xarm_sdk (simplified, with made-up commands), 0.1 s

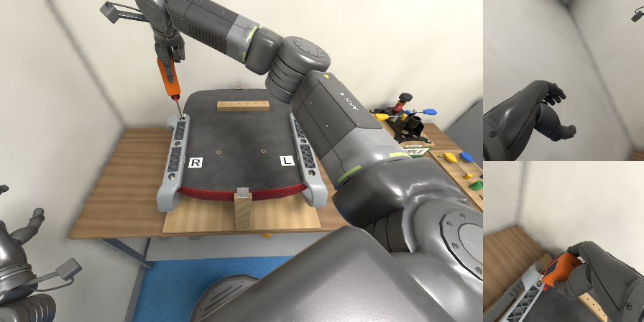R 669 -126 437, 2 7 -100, 98 -22 0, 36, tips 16 21 124, 24 71 125, 6 72 125, -10 43 56, -22 41 51. L 446 278 352, 95 -8 -29, -30 -23 -93, 60, tips 15 -9 124, 21 -84 125, 4 -84 125, -13 -85 121, -28 -87 109. Base. Head -29 50. Camera 59 -37 712, 56 -31 -77, -49 -87 0
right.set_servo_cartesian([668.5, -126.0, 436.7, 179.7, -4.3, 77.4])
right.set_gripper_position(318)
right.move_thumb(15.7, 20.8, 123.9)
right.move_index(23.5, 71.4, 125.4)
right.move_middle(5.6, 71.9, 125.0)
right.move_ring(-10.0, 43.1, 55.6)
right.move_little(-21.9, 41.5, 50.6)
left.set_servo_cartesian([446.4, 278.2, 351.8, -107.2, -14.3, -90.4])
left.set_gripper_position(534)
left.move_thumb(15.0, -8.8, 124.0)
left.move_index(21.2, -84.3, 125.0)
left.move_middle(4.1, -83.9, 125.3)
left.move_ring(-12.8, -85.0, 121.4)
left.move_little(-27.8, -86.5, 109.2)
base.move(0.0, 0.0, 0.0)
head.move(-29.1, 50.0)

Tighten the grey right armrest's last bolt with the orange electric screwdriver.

right.set_servo_cartesian([668.0, -126.2, 429.3, 180.3, -3.9, 76.9])
right.set_gripper_position(186)
right.move_thumb(18.8, 52.8, 113.0)
right.move_index(22.0, 55.8, 121.4)
right.move_middle(5.6, 56.8, 119.9)
right.move_ring(-10.0, 43.1, 55.3)
right.move_little(-21.4, 41.5, 50.7)
left.set_servo_cartesian([446.8, 278.2, 351.9, -107.2, -14.2, -90.4])
left.set_gripper_position(532)
left.move_thumb(15.8, -9.6, 124.0)
left.move_index(21.2, -84.4, 125.0)
left.move_middle(4.1, -84.7, 124.8)
base.move(-0.1, 0.1, 0.0)
head.move(-29.2, 50.0)
